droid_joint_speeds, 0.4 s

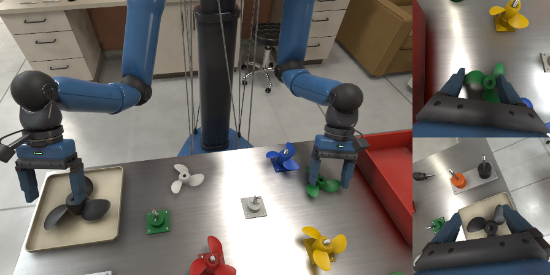R joints 31 25 107 11 -103 165, 576 -467 143, 51 -10 -86, -19 -98 0, 94. L joints 1 6 112 9 -86 166, 570 193 32, 53 -14 -84, -25 -97 0, 72. Torso joints 656. Camera 883 -177 631, -65 8 -75, 14 99 -1

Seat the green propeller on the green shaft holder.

[0.00, 0.00, 0.00, 0.00, 0.00, 0.00, 0.00, -0.23, 0.18, 0.21, 0.05, -0.29, 0.03, 0.32, 0.000]
